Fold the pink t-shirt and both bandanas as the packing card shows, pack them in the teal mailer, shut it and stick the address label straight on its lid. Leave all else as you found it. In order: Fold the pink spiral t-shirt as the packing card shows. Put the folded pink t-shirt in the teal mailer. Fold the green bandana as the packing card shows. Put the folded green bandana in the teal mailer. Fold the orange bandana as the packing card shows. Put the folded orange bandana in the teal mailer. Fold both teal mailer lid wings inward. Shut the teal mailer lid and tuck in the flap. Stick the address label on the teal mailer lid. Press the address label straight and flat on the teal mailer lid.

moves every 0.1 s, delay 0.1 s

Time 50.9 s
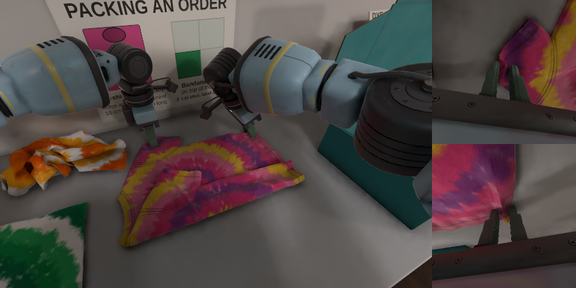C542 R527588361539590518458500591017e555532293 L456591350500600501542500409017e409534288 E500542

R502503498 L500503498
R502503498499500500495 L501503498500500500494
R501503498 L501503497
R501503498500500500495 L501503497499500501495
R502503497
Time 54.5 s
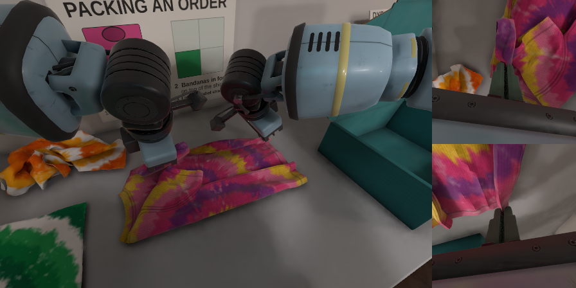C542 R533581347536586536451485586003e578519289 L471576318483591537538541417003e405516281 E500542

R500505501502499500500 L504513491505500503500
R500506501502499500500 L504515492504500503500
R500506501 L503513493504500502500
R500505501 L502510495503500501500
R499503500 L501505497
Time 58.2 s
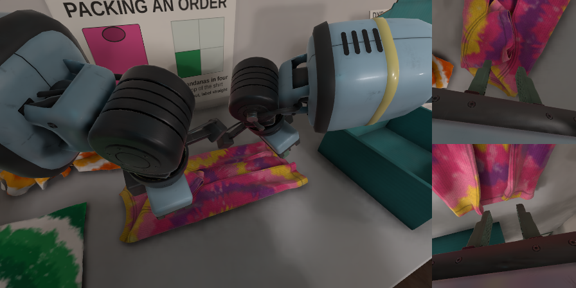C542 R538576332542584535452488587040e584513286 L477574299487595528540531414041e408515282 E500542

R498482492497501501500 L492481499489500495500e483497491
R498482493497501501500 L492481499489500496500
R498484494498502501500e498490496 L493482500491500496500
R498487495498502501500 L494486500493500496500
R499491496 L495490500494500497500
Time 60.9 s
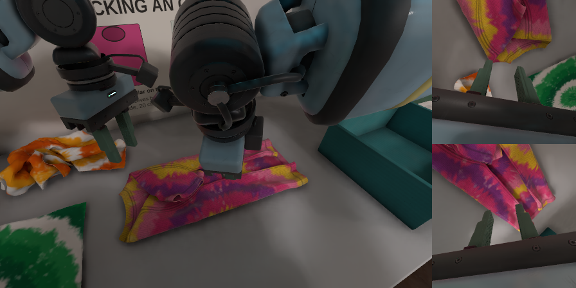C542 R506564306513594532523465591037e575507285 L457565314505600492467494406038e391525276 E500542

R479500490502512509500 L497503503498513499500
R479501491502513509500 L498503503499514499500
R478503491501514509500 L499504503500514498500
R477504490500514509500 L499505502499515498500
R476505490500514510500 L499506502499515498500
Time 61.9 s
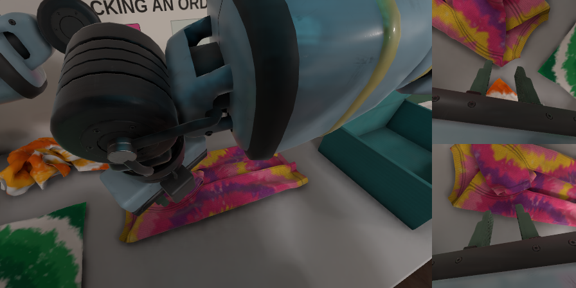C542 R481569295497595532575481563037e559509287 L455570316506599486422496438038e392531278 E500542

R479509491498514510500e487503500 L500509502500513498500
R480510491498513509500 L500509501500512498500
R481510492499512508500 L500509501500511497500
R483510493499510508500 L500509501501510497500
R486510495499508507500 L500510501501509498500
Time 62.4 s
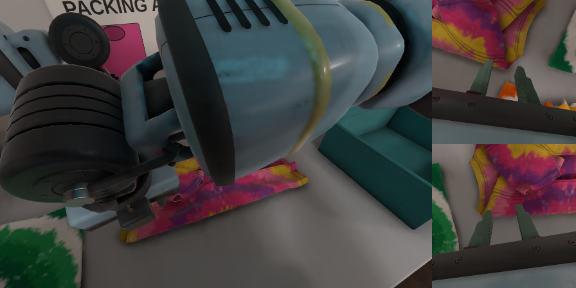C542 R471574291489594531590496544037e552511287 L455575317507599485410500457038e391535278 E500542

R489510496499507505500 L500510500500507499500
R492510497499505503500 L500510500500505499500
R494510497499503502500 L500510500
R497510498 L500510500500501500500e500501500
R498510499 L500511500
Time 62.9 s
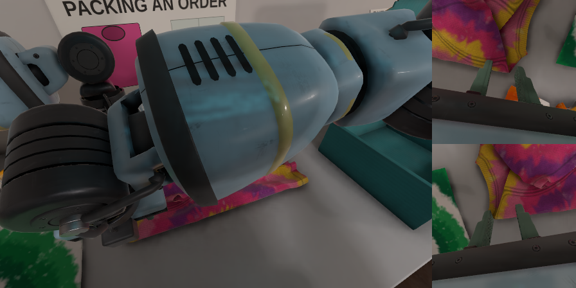C542 R467579289486594531593502536037e548515288 L455581317507598484407501464038e391537279 E500542

R499510499 L500511500
R499511499 L499512500
R500511500 L500512501
R500511500 L500512500
R500511500 L500512500
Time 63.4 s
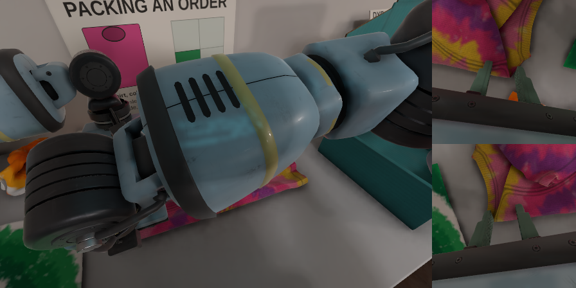C542 R466586289486594531593502536037e547518288 L455587317507598484407501465038e391540278 E500542

R500511500 L500511500
R500507500 L500507500
R500503500
hold
hold
R500503500500500500497 L500502500500500500497
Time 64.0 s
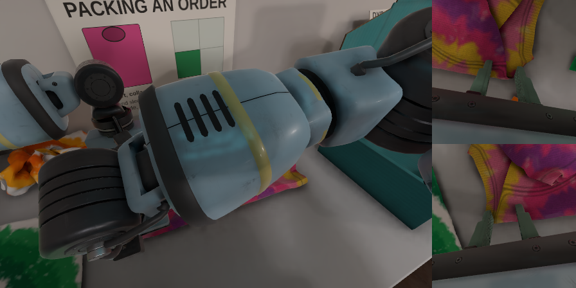C542 R466588289486594531593502536037e546519289 L455590317508599485407502464038e390542278 E500542

R500504500500500500495 L500503500500500500495
hold
R500503500499500500497 L499503499499500501497
hold
L499503500
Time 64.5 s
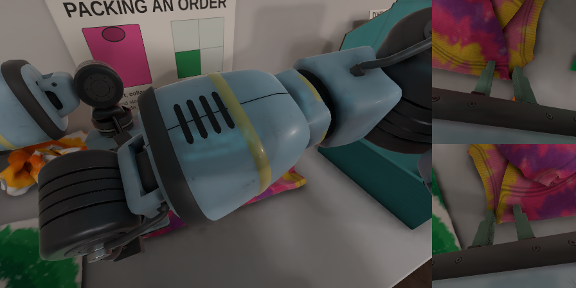C542 R466589289486594531593502536030e546520289 L455590317508599485407502464030e390542279 E500542

R500503500500500500497 L499503500499500500497
hold
hold
R499503500499501500497 L499503499500500501497
hold
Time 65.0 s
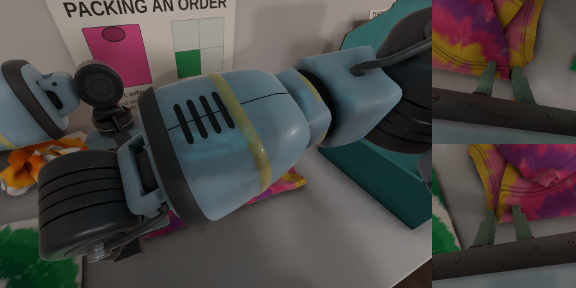C542 R466589289486594532593502536025e546519289 L455590317508598485407502465025e390542278 E500542

R499503500500500500497 L498503499499500501497
R500503500500500501495
R500503500 L499503500499500501497
R500503500499500500500 L499503500
hold
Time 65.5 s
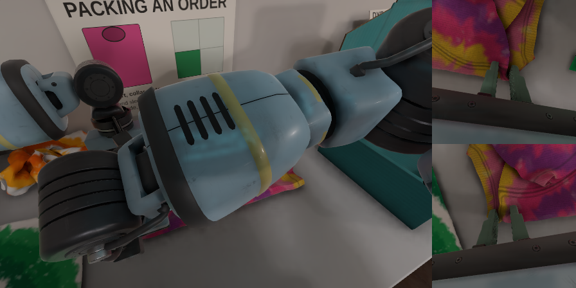C542 R466589289485594532594503535020e546520289 L455590317507599485406501465019e390542279 E500542

hold
R499503500500500500496 L499503499500500500497
hold
R499503500500500500497 L498503499499500500497
hold
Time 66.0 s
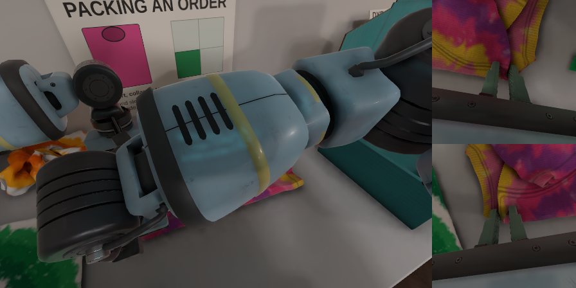C542 R466589289486594532593502535014e546520289 L455590317508599485406502465014e390542278 E500542

R500503500499500500495 L499503500499500501495
R499503500
R499503500499500500497 L499503500500500501497
hold
R500503500500500500503 L499503500499500500505
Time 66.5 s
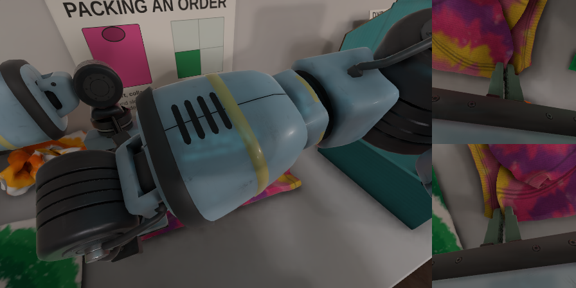C542 R466589289486594531593502535006e546520289 L455590317507599485406501465004e390542278 E500542

R500503500500500500495 L499503500499500500495
hold
R500503500
hold
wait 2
R502499501 L501499500
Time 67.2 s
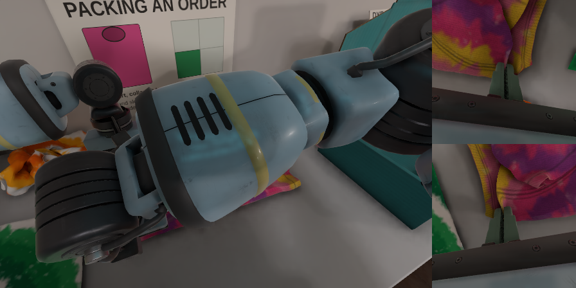C542 R466589289486594532593503535003e546520289 L455590317507598484406502465003e390542278 E500542

R504494502 L504494501
R507488503 L506488502
R508484503 L507483503e508489505
R508482503e511488498 L509481503e507487504
R509481504 L510481503
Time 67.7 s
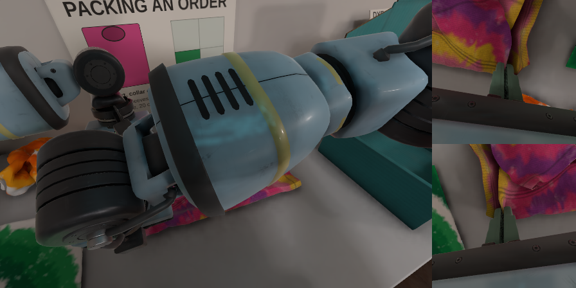C542 R469582290486594531593502535002e550516288 L458583318507598484406501465003e393538280 E500542

R510480504 L510480504
R511480504 L511480504
R513480505500500499500 L513480505
R515479506 L515480505501500499500
R517479507501500498500 L517478506501500498500
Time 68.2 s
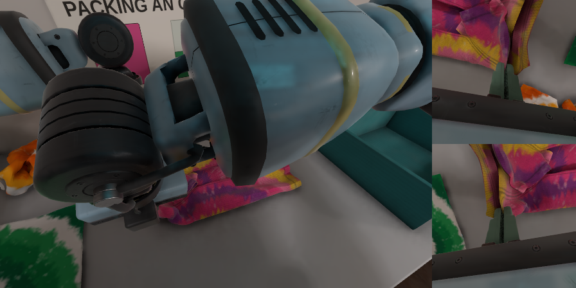C542 R475571292486594531593502536002e558510287 L464572320508598484406502465003e400533283 E500542

R518478507 L519478507501500497500
R519480507501500498500 L519480507501500497500
R520483508 L519482507502500497500e515488505
R520485508500500498500e518491495 L520485507502500498500
R521487508500500498500e519492495 L521488508502500498500
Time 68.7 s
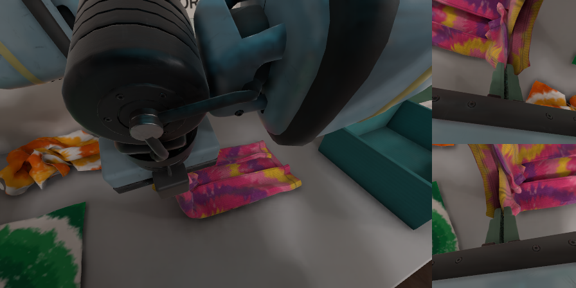C542 R486560296489594532593499536002e568506285 L475562324512598487407507465003e408527286 E500542

R521489508501500498500 L521489508502500497500
R522491508 L521491508502499496500
R521491508501500499500e519506500 L521490508502499497500
R519492507501500499500e517512503 L520492507502500497500
R515494506 L516494506502500498500
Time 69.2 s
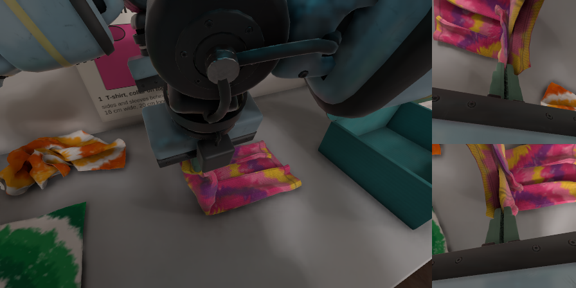C542 R497555300491594534593496536002e578507285 L486556328518598490407513465003e418525289 E500542

R511495505 L511495505502500498500
R506497502500500499500 L506497502
hold
R500500500
L500500500
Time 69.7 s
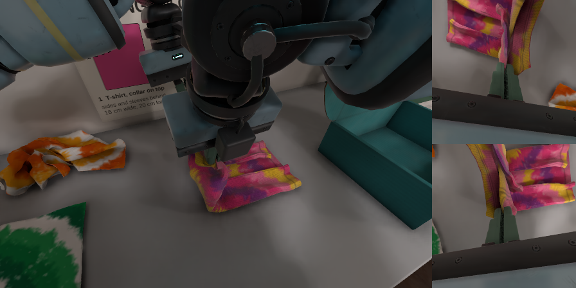C542 R500554301492594534593495536002e581508284 L489555329519598492408515465003e420524289 E500542

hold
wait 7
R505501502 L505501502
R511502504 L511502504
R517503506500500501500 L517503506
R519503507 L519503507501500500500
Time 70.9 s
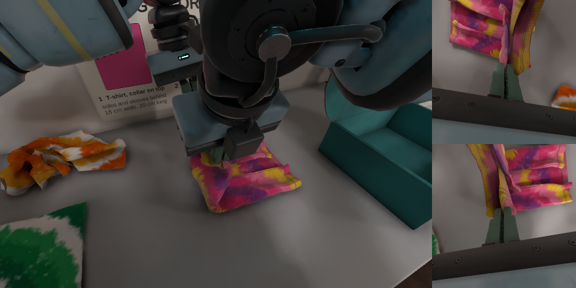C542 R504554303491594534593496536002e586509284 L493556331519598492408515465003e425524290 E500542

R521504508 L521504508
R521504508 L521504508502500499500
R521505508 L521505508
R520505507499501501500 L520505507
R519507507 L518507507501499500500
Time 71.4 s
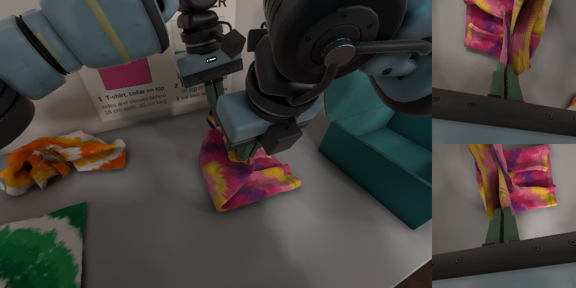C542 R515557307490594533593497536002e597513281 L505558335520598493408516465003e436525291 E500542

R517509506 L517509506502499500500e516500500
R516511506501499500500 L517511506e516502500
R517513506 L517513506502500499500e515504500
R517514506500500501500 L516515506
R515516505 L514516506502500500500
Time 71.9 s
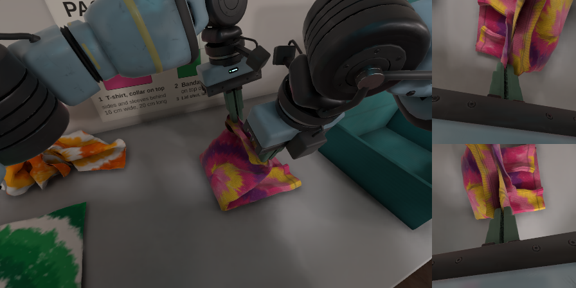C542 R525563310489594533593498536002e606519279 L514565338520598496408518465003e445527291 E500542

R513516505501500501500 L513516505
R511515504501500501500 L512515504
R510514503 L510515504501500500500
R509514503500500501500e510507495 L508515503
R508516503e510507495 L507515503501499500500
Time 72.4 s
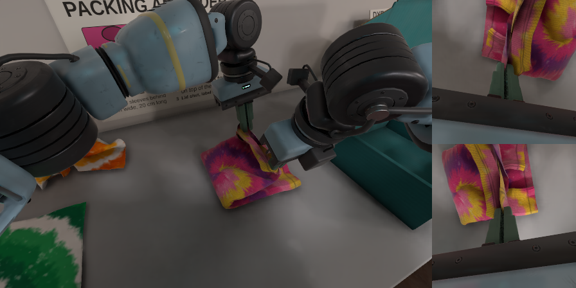C542 R531571313487593534593499536002e612525276 L520573340520598498408518466003e452531291 E500542

R507516502500500502500 L507515503
R506515502 L507515502501500500500
R505513502500500502500 L506513502
R504511501 L504512502
R504508501 L503509501
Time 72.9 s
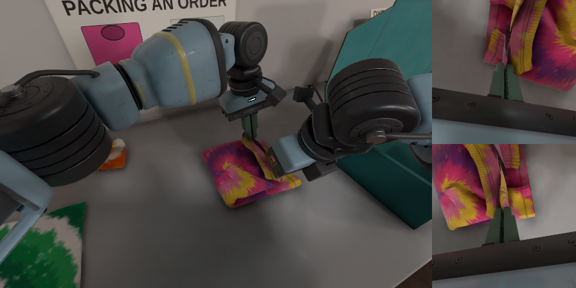C542 R534579314485593534593502536002e616529274 L523580342520598499408518465003e455535291 E500542

R502505501 L502505501501500501500
hold
L500499500500500500500
hold
hold
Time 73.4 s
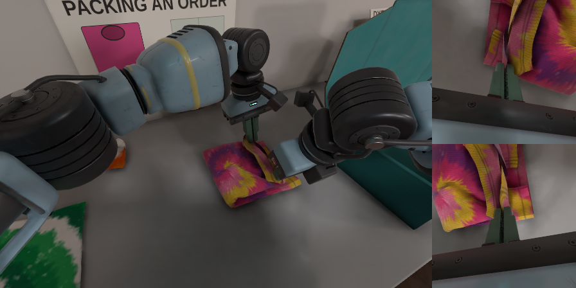C542 R534580314485593534593502536002e616530274 L523581342519598499408518465003e456536291 E500542

hold
R499503499 L499503500
R498505499 L498506499500500501500
R498506499 L498507499499500501500
R498505499500500500510 L498505499499500501510
R500503500500500500507 L500503500500500500507
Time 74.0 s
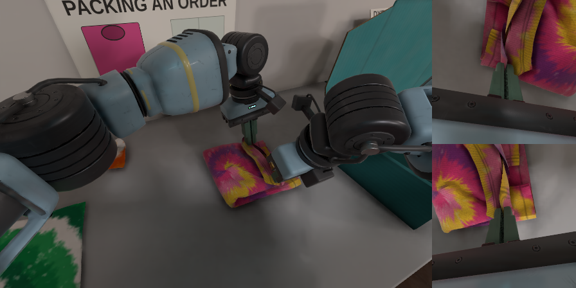C542 R534582313485593534593502536011e616531275 L523583341518598499408516465003e455537291 E500542

R501501500501500500508 L501501501500500500516
R503500501501500499500 L503500501500500499500
R504499502501500498510 L504499501501500499525
R505498502501500497500 L504499502501500498500
R505498502501500497503 L505498502501500498507
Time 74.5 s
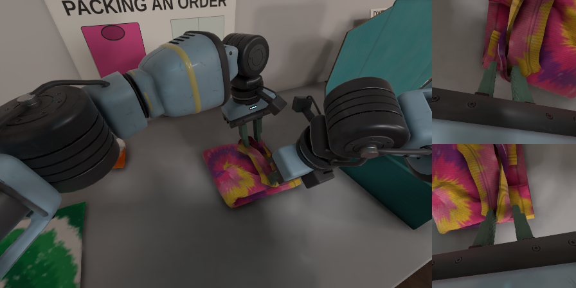C542 R535582314487593536593499536027e616531275 L524583342520598499408518465028e456537291 E500542

R505497502501500497500 L506497502501500497500e500496499
R506495503502500496503 L507495502502500496503
R507492503502500495500 L507492503503500495500
R508490502502500495500 L507490503503500495500
R506488502502500497500 L506488503502500495500
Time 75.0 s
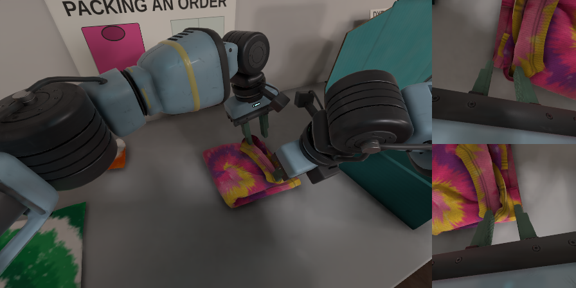C542 R539579315494592538593491536033e616528274 L528580343527596503410526466034e455536291 E500542

R504487502501500498507 L504486501501500497507
R501485501e497489499 L501484500
R498482499500500500505 L498482499500500501505
R495479498500500501500 L495479498499500502500
R493478498499500502504 L493478497498500502504
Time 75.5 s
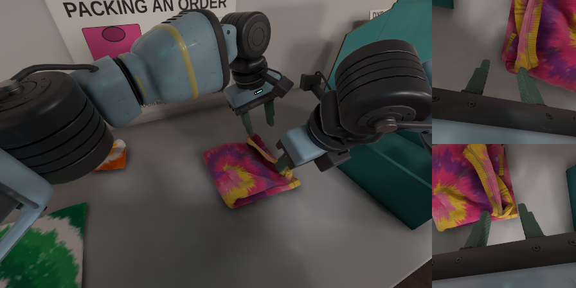C542 R539570315495592539593490536045e615524274 L527572344528596504410528466046e455532291 E500542

R493480498 L494480497499500502500
R494485498499500501500 L495485498499500502500
R497491499 L497491499
hold
hold
